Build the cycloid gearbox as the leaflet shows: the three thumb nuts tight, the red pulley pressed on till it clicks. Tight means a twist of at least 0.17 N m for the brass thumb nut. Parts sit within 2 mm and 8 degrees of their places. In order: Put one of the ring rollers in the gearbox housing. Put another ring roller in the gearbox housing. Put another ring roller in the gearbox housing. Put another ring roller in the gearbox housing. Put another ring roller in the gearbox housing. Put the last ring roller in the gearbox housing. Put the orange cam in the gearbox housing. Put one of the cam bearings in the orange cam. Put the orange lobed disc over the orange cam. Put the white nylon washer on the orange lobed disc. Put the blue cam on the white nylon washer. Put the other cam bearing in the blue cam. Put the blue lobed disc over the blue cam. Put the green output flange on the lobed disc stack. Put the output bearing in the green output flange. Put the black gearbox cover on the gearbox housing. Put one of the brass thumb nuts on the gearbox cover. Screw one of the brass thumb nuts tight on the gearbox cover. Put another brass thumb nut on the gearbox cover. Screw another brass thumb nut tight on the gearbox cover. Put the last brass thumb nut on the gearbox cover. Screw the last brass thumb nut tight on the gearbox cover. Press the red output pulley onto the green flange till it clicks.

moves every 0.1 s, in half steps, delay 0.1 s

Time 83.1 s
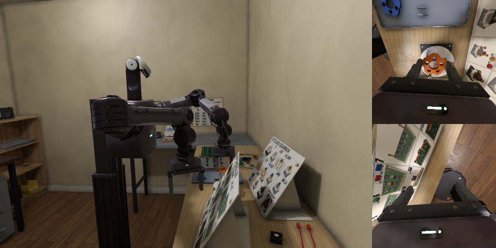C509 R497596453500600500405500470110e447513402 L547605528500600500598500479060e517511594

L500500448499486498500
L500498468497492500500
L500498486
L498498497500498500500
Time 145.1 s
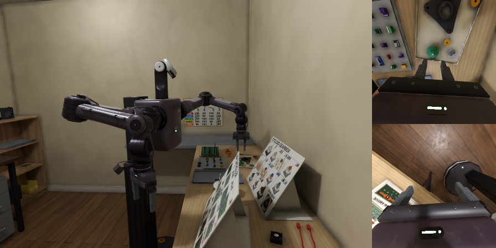C509 R458601440500600500436500576110e391513465 L593606627500600500596500471034e534515667

hold
hold
R501498502
hold
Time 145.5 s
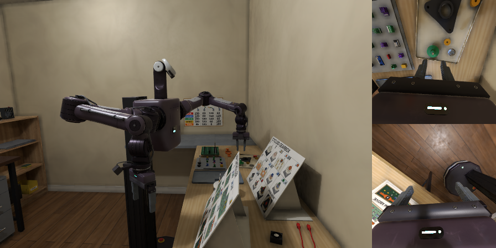C509 R458601440500600500435500576110e391513465 L593606627500600500596500471034e534515666

hold
hold
L497516502
L497534502
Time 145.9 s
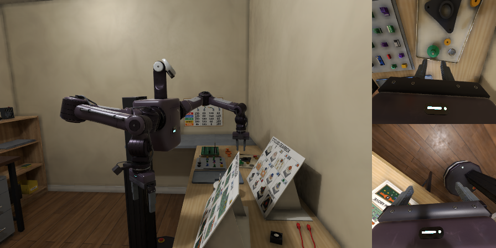C509 R458600440500600500436500576110e391513465 L593606627500600500596500471034e534515666

L495546503e507526500
L495550503e505534504
L495546503e506530501
L497538502e506520498
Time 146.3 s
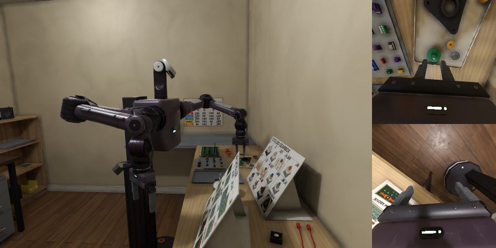C509 R458600440500600500436500576110e392513465 L592617628500600500596500471034e535520667

L498532501
L500530500
L498528501e504518499
L498524501500500500465
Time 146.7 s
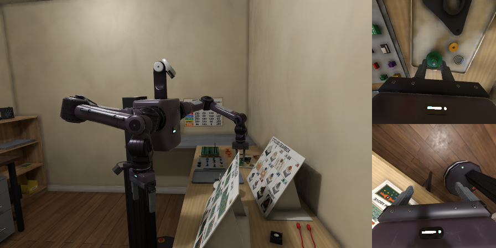C509 R458600440500600500436500576110e391513465 L592624628500600500596500471034e537523666

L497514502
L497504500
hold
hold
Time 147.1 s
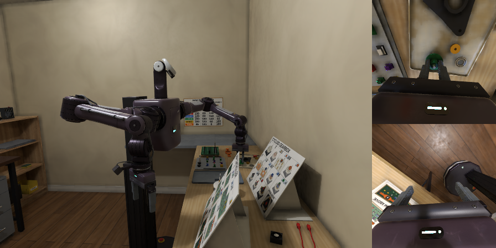C509 R458601440500600500435500576110e392513465 L592627628500600500596500471019e537526666

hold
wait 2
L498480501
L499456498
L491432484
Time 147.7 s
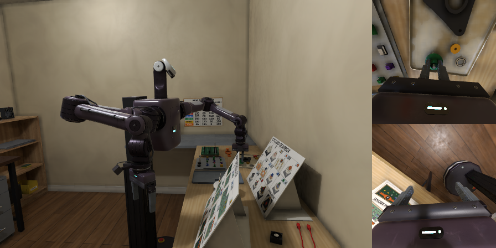C509 R458600440500600500436500576110e392513465 L592626628500600500596500471018e537525666

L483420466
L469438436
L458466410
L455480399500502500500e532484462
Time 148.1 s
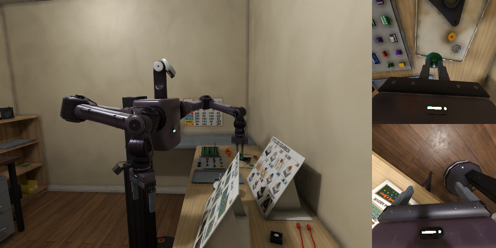C509 R458600440500600500436500576110e392513465 L589611620500600500596500471019e536522667

L456482396e535476456
L454480398500502500500e536466447
L453480399e538464439
L454480400498502501500e537474435
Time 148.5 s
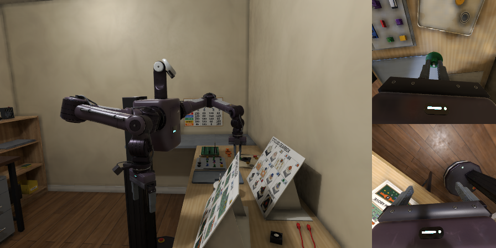C509 R458601440500600500436500576110e392513465 L578607594501600501595500469018e545515654

L455480399e532464428
L454482400498502501500e530464418
L454482400
L454482400500502500500
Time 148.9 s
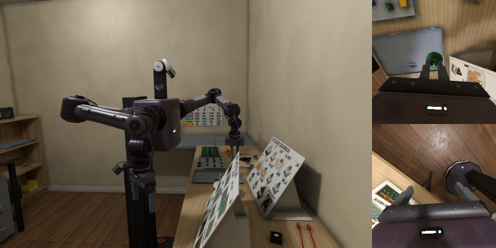C509 R458601440500600500436500576110e392513465 L570603575500600500595500468018e551509641

L455482399e520484407
L455488399498502501500e508472401
L455492399e501476398
L455500402499502498500e500494400
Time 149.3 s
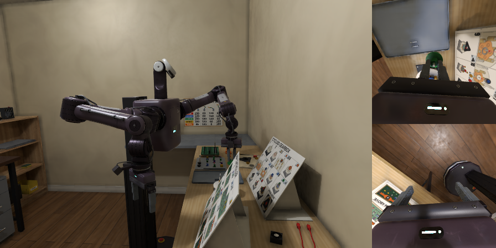C509 R458601440500600500435500576110e391513465 L560600551500600500594500467018e555505620

L456504404e497504402
L461506415
L466506428498502501500
L475504451
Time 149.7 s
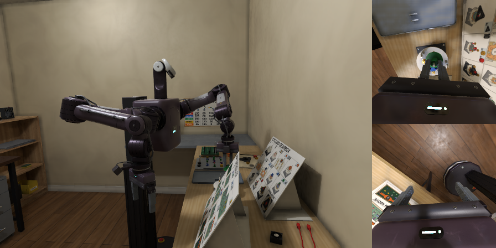C509 R458601439500600500436500576110e391513465 L551601530500600501594500466018e554504599

L484502470
L492500486
hold
hold
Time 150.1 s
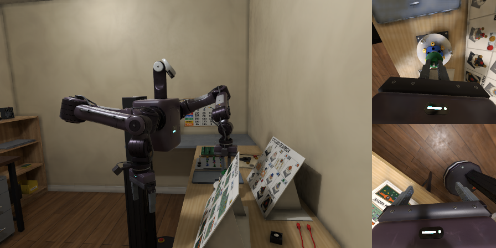C509 R458601440500600500435500576110e391513465 L548601521500600500594500466018e553506591

hold
hold
hold
L499498506
hold
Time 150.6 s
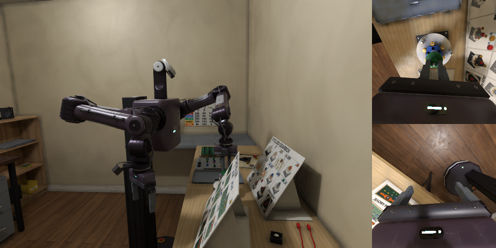C509 R458601440500600500436500576110e391513465 L548601521500600500594500466018e553506591

hold
hold
L497512500511500495500
L496526498523500491500e468494424
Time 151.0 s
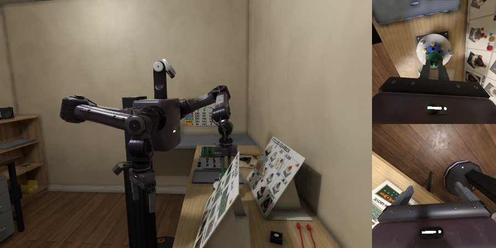C509 R458601440500600500436500576110e391513465 L548602522500600501594500466018e553506592

L496526498520498491500e466494428
L499518498511498495500e477494457
L500516503504500499500
L501514504502500499500
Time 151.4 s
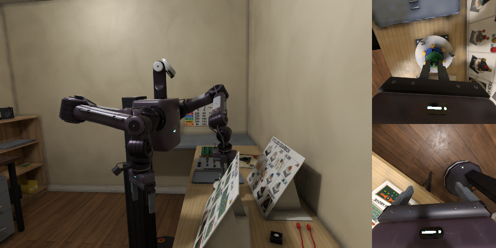C509 R458601439500600500436500576110e391513465 L547607521505599514594500466018e548505579

L499514506
L497510502
L498506501
L498500501
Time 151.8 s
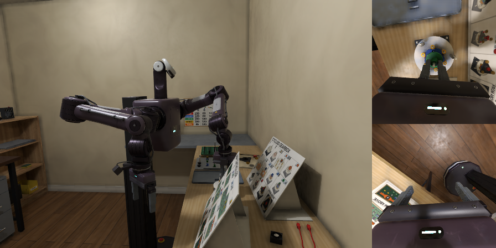C509 R458601440500600500435500576110e391513465 L547610521505599515594500466018e548507577

hold
hold
L500504503498500501500
L500508503496500501500
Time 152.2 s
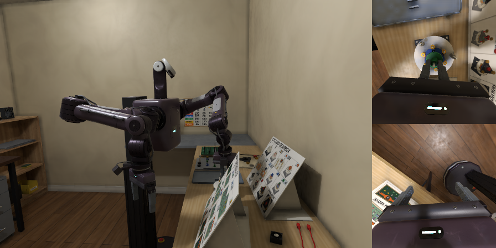C509 R458601440500600500436500576110e391513465 L547610521505599514594500466018e548507577

L500510503496500501500
L500514503
L498514501498502501500
hold
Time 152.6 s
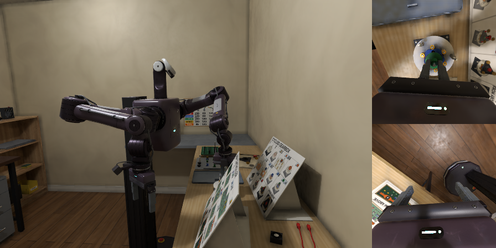C509 R458601440500600500436500576110e392513465 L548612521505599512594500466018e549508579

L497498502498500501500
hold
L498498504
L500498503
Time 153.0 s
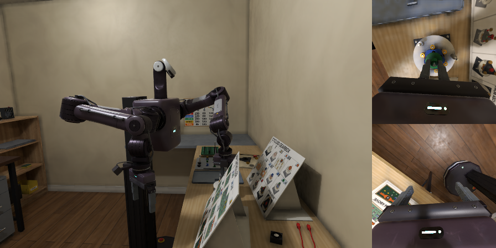C509 R458601440500600500436500576110e391513465 L547613521504599511594500466018e549508579

L500488503
L500476503
L498472501
L498474501
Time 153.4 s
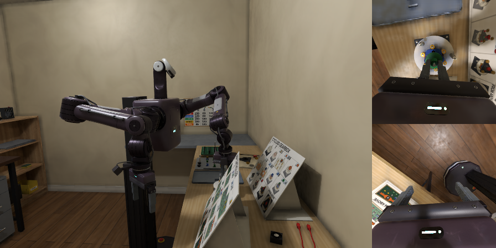C509 R458601440500600500436500576110e391513465 L548609521504599511594500466018e549507580

L500484503
hold
hold
L500504503494494502500
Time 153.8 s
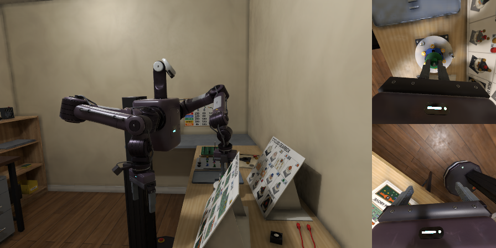C509 R458601440500600500436500576110e391513465 L548607521504599511594500466018e549505580

L499506506486490505500
L500508507488492504500
L501508504494496502500
L498508501
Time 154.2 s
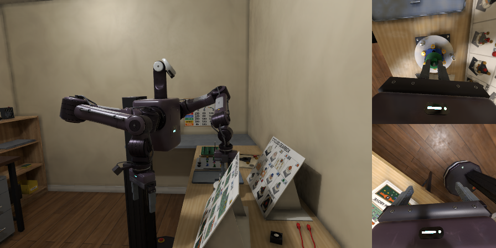C509 R458600440500600500435500576110e391513465 L548609522501600505596500471018e552507586

L498506501
hold
L500500503
hold
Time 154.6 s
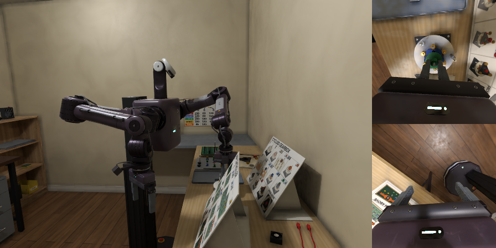C509 R458601439500600500436500576110e391513465 L548610522501600505596500471018e552508586

hold
L498504501
L498510501
L500512503
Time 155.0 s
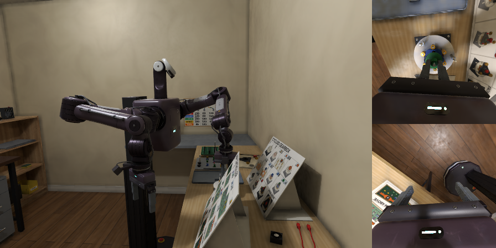C509 R458601440500600500436500576110e391513465 L548611522501600505596500471018e552509585

L500512503
hold
hold
hold
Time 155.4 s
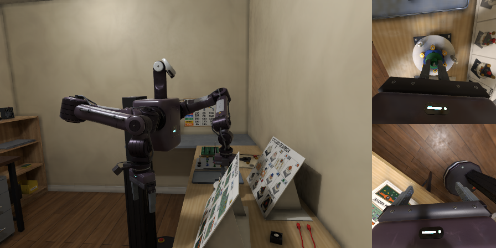C509 R458601440500600500436500576110e391513465 L548613522501600504596500471018e552510585

L500500503500500500515
L500500503500500500514
hold
hold
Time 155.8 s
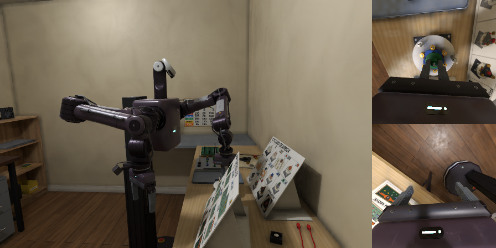C509 R458601440500600500436500576110e391513465 L548613522501600504596500471018e552510585

hold
hold
L498486501e496488501
L498466501e493476505
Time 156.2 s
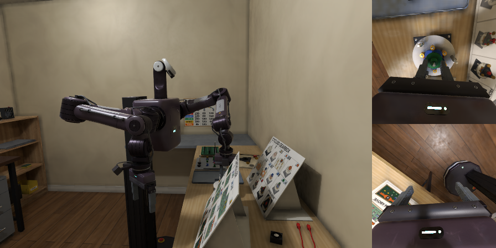C509 R458601440500600500435500576110e391513465 L548613522501600505596500471032e552510585

L506446515499500498513e496466522
L521432537e501460546
L537442562e506466567
L550472585e511480581
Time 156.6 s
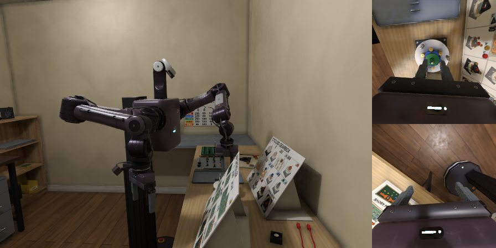C509 R458601439500600500436500576110e391513465 L551601527502600504596499471032e552503591

L561494596e511490588
L563500600498500501500e506494591
L561500599498500501500e500496590
L559500600498500501500e496500584
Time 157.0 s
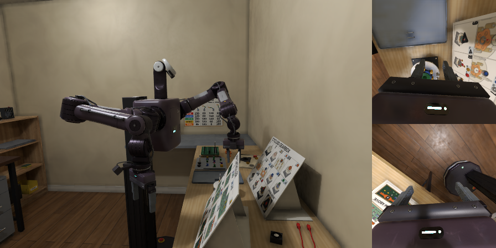C509 R458601440500600500435500576110e391513465 L564599548501600503596500471045e553500611

L561500599e491502577
L561502599e488504573
L562508598500500500500e487510565
L561516596e492528565
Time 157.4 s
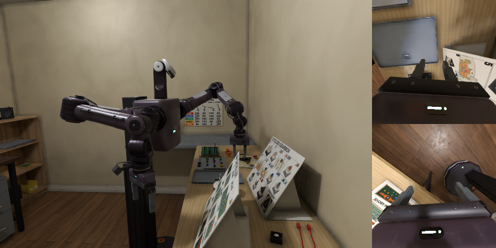C509 R458601440500600500436500576110e391513465 L578600569501600502596500471045e551500629

L559524598500500500500e494536561
L558532596e494538553
L559538593499500498500e494540543
L555544591e495546538
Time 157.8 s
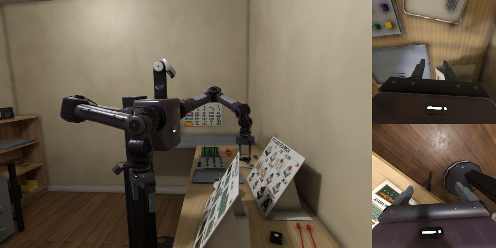C509 R458601440500600500436500576110e391513465 L591606591500600501596500471045e549507643

L555544591e496546532
L556542590498500501500e497542524
L553540585e500538514
L546536575e503532505
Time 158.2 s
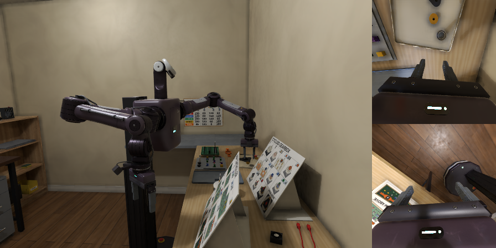C509 R458601440500600500436500576110e391513465 L604616611500600500596500471045e548517650

L535526556e502526503
L522516538e504526499
L512508521e501514502
L504504509e502506499
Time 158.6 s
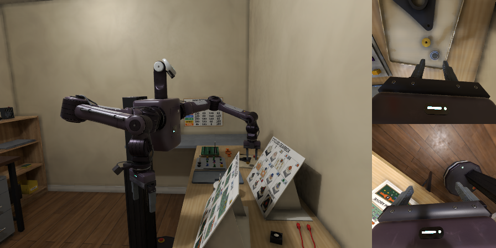C509 R458600440500600500436500576110e391513465 L611621622499600500596500471045e549523651

Le502498496
hold
hold
hold
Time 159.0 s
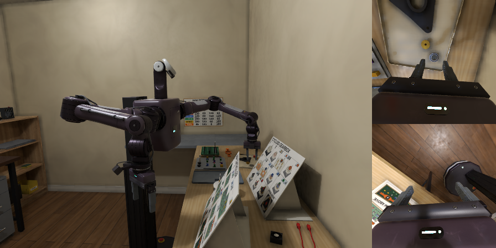C509 R458601440500600500436500576110e391513465 L611622623500600500596500471045e549523651

hold
hold
L499498498
hold
L497498500
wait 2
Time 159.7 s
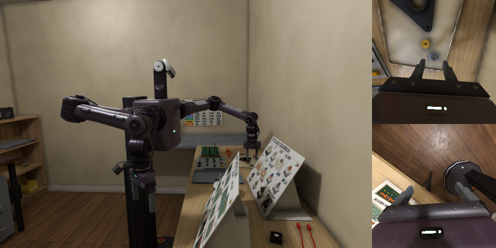C509 R458601440500600500435500576110e391513465 L611622622500600500596500471045e549523651

L498514501
L498530501
L498536501
L498534501499500498500
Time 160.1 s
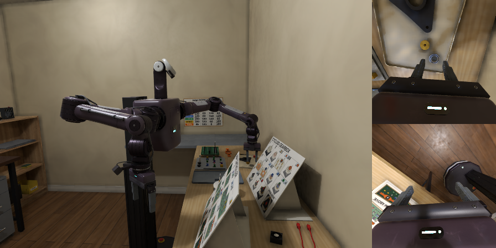C509 R458601440500600500436500576110e391513465 L611626622500600500596500471045e549525651

L498530501
L498524501500500500460
L497514500500500500460
L499506498500500500460
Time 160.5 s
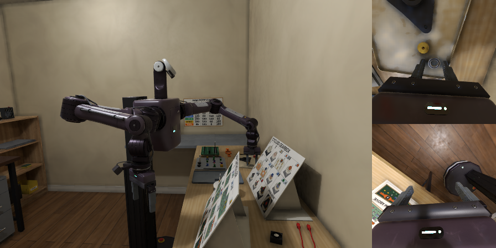C509 R458600440500600500435500576110e391513465 L611632622500600500596500471045e550528649

hold
hold
L497498502499500498463
hold
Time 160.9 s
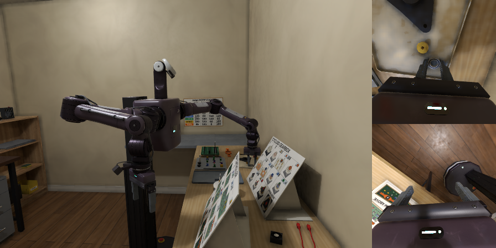C509 R458601440500600500436500576110e391513465 L611633622500600500596500471031e551529649

L498498501500500500500
hold
hold
L498500501
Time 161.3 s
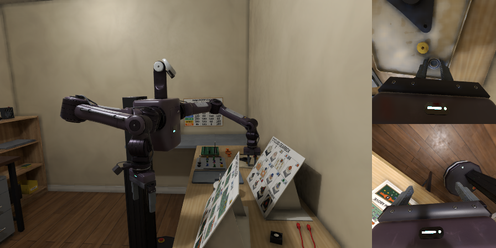C509 R458601440500600500436500576110e391513465 L611633622500600500596500471031e550529649

hold
hold
L498476501
L497452500
L489424488
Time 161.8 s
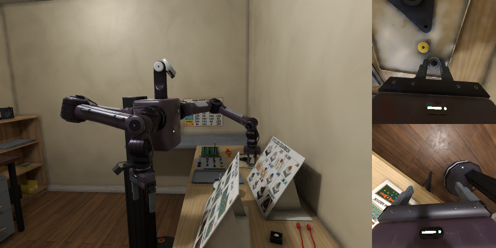C509 R458601440500600500435500576110e391513465 L611629622500600500596500471031e550528650

L479412473
L461434442e494466502
L443468413
L436484403
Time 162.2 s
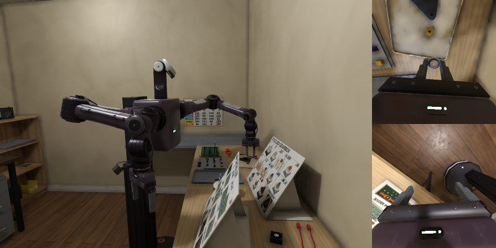C509 R458600440500600500436500576110e391513465 L605615613501600500596499471031e547521653

L437486400
L435488401
L433488403e520490459
L435488401e522480448
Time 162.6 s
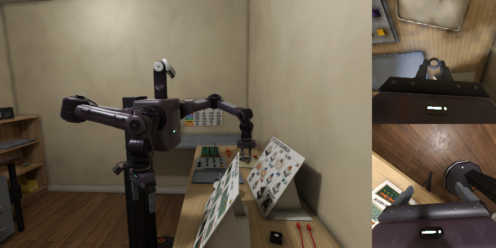C509 R458601440500600500436500576110e391513465 L591612590500600500596500471031e550520648

L437486400e522474438
L435488401e521480433
L433488403e521490429
L436488403e515478418
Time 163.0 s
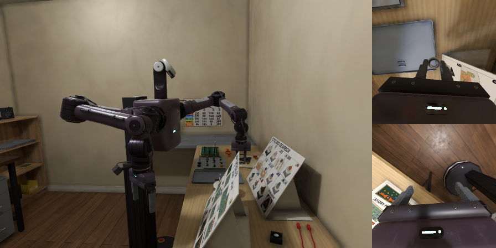C509 R458601440500600500436500576110e391513465 L577610568500600500596500471031e555515636

L436486403e511476411
L436486406e507488414
L434488404e504500409
L436488403e498502408
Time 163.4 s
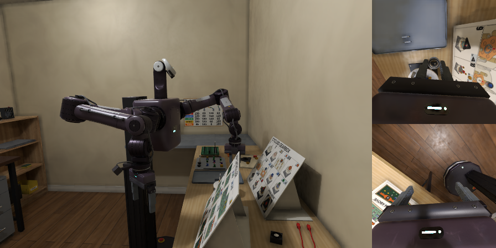C509 R458601440500600500435500576110e391513465 L563607546500600500596500471031e558511617

L437488405e488488403
L444488415e480478409
L453488430e478486425
L465492451
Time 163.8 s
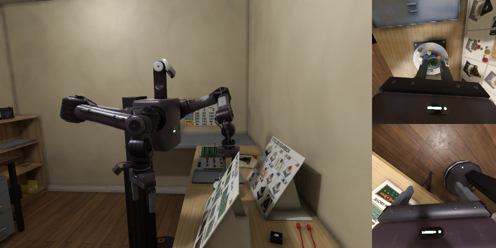C509 R458601439500600500436500576110e391513465 L551605525500600500596500471031e555509596

L478494469
L491498487
L496498498
hold
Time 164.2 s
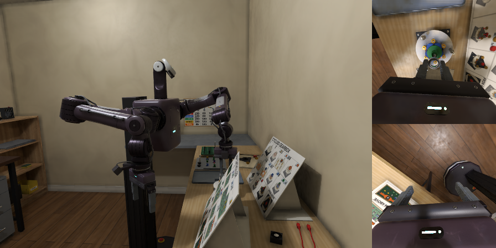C509 R458601440500600500435500576110e391513465 L547604519500600500596500471031e553508589

hold
hold
hold
L501500504
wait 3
